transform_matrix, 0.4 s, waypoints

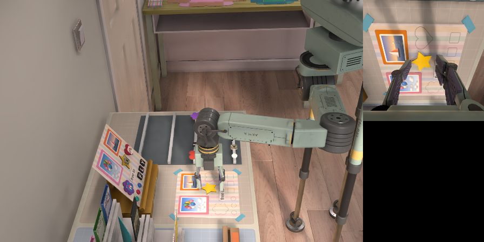R 693 156 24, -2 0 -100, -93 37 2, 57. Base. Camera 1050 1100 1031, -22 -77 -60, -95 32 -6
matrix: -0.367 -0.930 -0.017 0.693 -0.930 0.367 0.005 0.156 0.002 0.018 -1.000 0.024; gripper: 0.057
base: 0.000 0.000 0.000

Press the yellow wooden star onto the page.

matrix: -0.367 -0.924 -0.109 0.663 -0.930 0.365 0.038 0.168 0.005 0.115 -0.993 0.022
